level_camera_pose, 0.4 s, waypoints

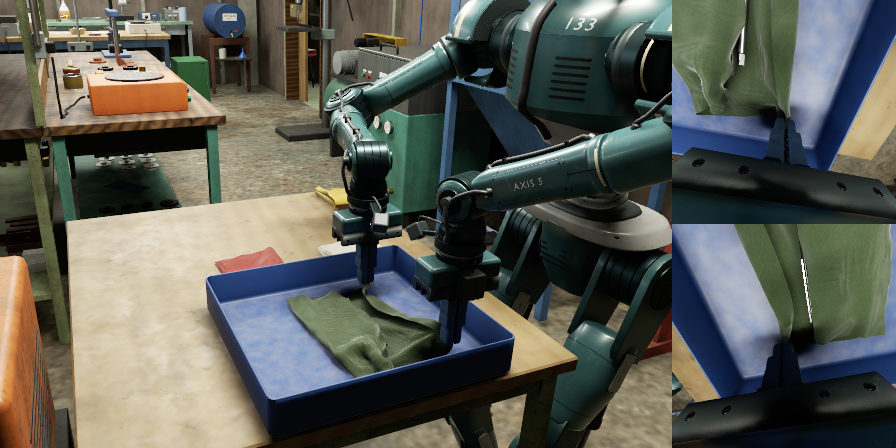R 60 477 957, 1 100 1, -92 1 -40, 2. L 173 469 756, -1 100 -1, 93 1 38, 2. Base. Camera 518, 1 37 93, 100 -2 0
R515619489501600501408501460002 L543617439499600499593501538002 B500500500

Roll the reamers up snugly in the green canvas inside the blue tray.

R516620490501600501408501460004 L544619439499600499593501538005
